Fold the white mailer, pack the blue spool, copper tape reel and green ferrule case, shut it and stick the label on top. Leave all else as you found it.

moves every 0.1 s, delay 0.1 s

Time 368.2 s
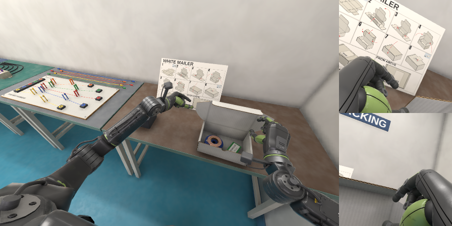C542 R584592333505552585547423544021t515521624i515572626m506543574r490541566l478539559e621588227 L523598379588547507508500400021t515478625i515428625m506457574r490460566l478461560e425604307 E518542

R535496491493495523500
R535499495492495523500
R535501500492494523500
R534503503492494523500
R533507507492494523500
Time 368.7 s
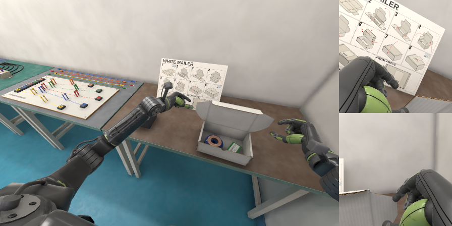C542 R602592330472558576568457559021t515521624i515572625m506543574r490541566l478539559e628570210 L523598379588547507508500400021t515478625i515428625m506457574r490460566l478461560e425605307 E518542

R530508510493495522500
R522506509495496517500
R514504507496497512500
R510503505496497509500e502489511
R509504505496497509500e502486513
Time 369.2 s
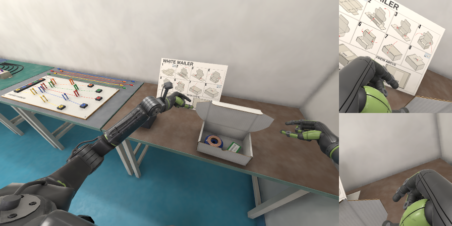C542 R615596334446552567573488568021t515521624i515572625m506543574r490541566l478539559e629563211 L523598379588547507508500400021t515478625i515428625m506457574r490460566l478461560e425605307 E518542

R510503506497498508500e502484513
R508504510498499507500
R504505515498500505500
R500506518498499503500
R499504512499499502500
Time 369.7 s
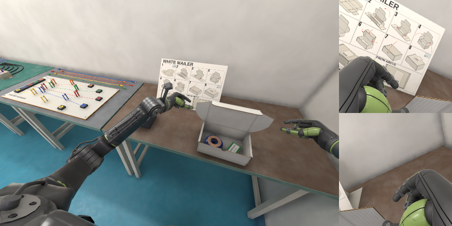C542 R619599340439548564572499569021t515521624i515572625m506543574r490541566l478539559e629558218 L522599379588547507508500400021t515478625i515428625m506457574r490460566l478461560e425605307 E518542

R499500504
hold
hold
hold
hold
